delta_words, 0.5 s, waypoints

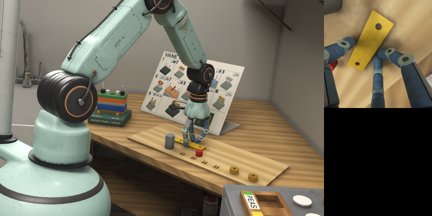R 156 529 1294, 1 100 0, 62 -1 78, 30, tips 0 -52 147, 7 5 147, -8 5 147. Base. Camera 558, 2 31 95, 100 -7 0

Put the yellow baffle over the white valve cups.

R down 9 close 10t500507500i497497499m504497500 B500500500
